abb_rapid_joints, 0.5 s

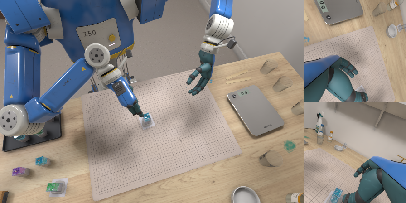R joints 59 34 -53 137 28 -104 97, 458 30 141, 19 31 -93, 98 -7 17, 34, tips 15 13 125, 15 81 125, 6 43 74. L joints -13 104 10 128 114 -39 128, 473 240 169, 36 -90 -25, -23 -34 91, 53, tips 15 -13 125, 21 -81 126, 4 -81 125. Torso joints 509. Camera 718 -46 698, -42 21 -88, 41 91 2
T_ROB_R: MoveAbsJ [59.3,34.3,-52.6,136.5,28.3,-104.1,96.6], vmax, fine, tool0;
T_ROB_R: g_MoveTo 34.3;
T_ROB_R: Set_thumb [15.2,12.8,124.6];
T_ROB_R: Set_index [15.4,80.5,125.0];
T_ROB_R: Set_middle [6.3,43.5,74.2];
T_ROB_L: MoveAbsJ [-13.3,103.8,10.2,128.3,113.9,-39.2,128.1], vmax, fine, tool0;
T_ROB_L: g_MoveTo 53.2;
T_ROB_L: Set_thumb [15.1,-12.8,124.5];
T_ROB_L: Set_index [21.1,-80.9,125.6];
T_ROB_L: Set_middle [4.2,-81.1,125.2];
Set_torso [508.8];

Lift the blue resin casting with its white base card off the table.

T_ROB_R: MoveAbsJ [56.4,34.3,-56.4,134.0,23.6,-99.4,96.0], vmax, fine, tool0;
T_ROB_R: g_MoveTo 14.7;
T_ROB_R: Set_thumb [15.8,23.1,123.6];
T_ROB_R: Set_index [15.9,71.0,124.4];
T_ROB_R: Set_middle [6.3,43.5,73.7];
T_ROB_L: MoveAbsJ [-13.7,103.4,10.8,128.3,113.6,-39.6,128.3], vmax, fine, tool0;
T_ROB_L: g_MoveTo 53.4;
T_ROB_L: Set_thumb [15.3,-13.1,124.6];
T_ROB_L: Set_index [21.1,-80.9,125.8];
T_ROB_L: Set_middle [4.2,-81.3,125.5];
